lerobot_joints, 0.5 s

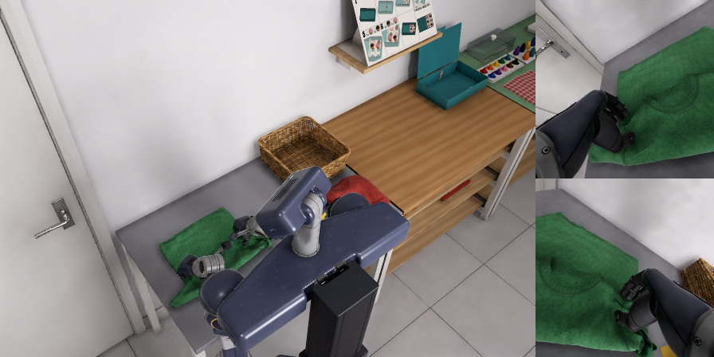R joints 42 16 -73 101 -7 -72 42, 481 -93 844, 4 7 -100, 99 -10 4, 29, tips 15 25 124, 21 69 125, 4 69 125, -13 70 121, -27 71 110. L joints 49 -1 -69 107 -20 -72 37, 451 125 844, 6 -6 -100, -96 -27 -4, 30, tips 15 -24 124, 21 -69 125, 4 -70 125, -13 -70 122, -28 -72 110. Torso joints 619. Base. Camera -496 506 2389, 55 -41 -73, -60 -80 0
{"right_j1.pos": 42.3, "right_j2.pos": 16.1, "right_j3.pos": -73.2, "right_j4.pos": 100.8, "right_j5.pos": -6.5, "right_j6.pos": -72.4, "right_j7.pos": 42.4, "right_grip.pos": 31, "right_thumb_x.pos": 15.3, "right_thumb_y.pos": 24.7, "right_thumb_z.pos": 124.1, "right_index_x.pos": 20.8, "right_index_y.pos": 69.2, "right_index_z.pos": 125.4, "right_middle_x.pos": 4.0, "right_middle_y.pos": 69.0, "right_middle_z.pos": 125.4, "right_ring_x.pos": -12.6, "right_ring_y.pos": 70.2, "right_ring_z.pos": 121.4, "right_little_x.pos": -27.1, "right_little_y.pos": 71.2, "right_little_z.pos": 109.6, "left_j1.pos": 49.5, "left_j2.pos": -0.7, "left_j3.pos": -69.2, "left_j4.pos": 107.1, "left_j5.pos": -20.4, "left_j6.pos": -72.4, "left_j7.pos": 36.8, "left_grip.pos": 31, "left_thumb_x.pos": 15.1, "left_thumb_y.pos": -24.4, "left_thumb_z.pos": 124.1, "left_index_x.pos": 20.9, "left_index_y.pos": -69.0, "left_index_z.pos": 125.0, "left_middle_x.pos": 4.3, "left_middle_y.pos": -69.6, "left_middle_z.pos": 124.9, "left_ring_x.pos": -12.6, "left_ring_y.pos": -69.8, "left_ring_z.pos": 122.0, "left_little_x.pos": -27.7, "left_little_y.pos": -71.8, "left_little_z.pos": 109.5, "t1.pos": 618.8, "forward.pos": 0.0, "left.pos": 0.0, "turn_left.pos": 0.0}

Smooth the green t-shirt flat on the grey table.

{"right_j1.pos": 42.9, "right_j2.pos": 15.2, "right_j3.pos": -73.5, "right_j4.pos": 99.9, "right_j5.pos": -7.1, "right_j6.pos": -71.0, "right_j7.pos": 42.1, "right_grip.pos": 31, "right_thumb_x.pos": 15.1, "right_thumb_y.pos": 24.4, "right_thumb_z.pos": 123.9, "right_index_x.pos": 21.0, "right_index_y.pos": 69.2, "right_index_z.pos": 125.6, "right_middle_x.pos": 3.9, "right_middle_y.pos": 68.4, "right_middle_z.pos": 125.3, "right_ring_x.pos": -12.7, "right_ring_y.pos": 70.3, "right_ring_z.pos": 121.4, "right_little_x.pos": -27.5, "right_little_y.pos": 70.7, "right_little_z.pos": 109.6, "left_j1.pos": 49.7, "left_j2.pos": -2.3, "left_j3.pos": -68.5, "left_j4.pos": 106.2, "left_j5.pos": -21.3, "left_j6.pos": -70.5, "left_j7.pos": 35.9, "left_grip.pos": 31, "left_thumb_x.pos": 15.3, "left_thumb_y.pos": -24.5, "left_thumb_z.pos": 124.1, "left_index_x.pos": 20.9, "left_index_y.pos": -69.1, "left_index_z.pos": 125.0, "left_middle_x.pos": 4.3, "left_middle_y.pos": -69.7, "left_middle_z.pos": 124.9, "left_ring_x.pos": -12.6, "left_ring_y.pos": -69.2, "left_ring_z.pos": 121.9, "left_little_x.pos": -27.7, "left_little_y.pos": -72.0, "left_little_z.pos": 109.5, "t1.pos": 618.8, "forward.pos": -0.1, "left.pos": -0.2, "turn_left.pos": 0.0}
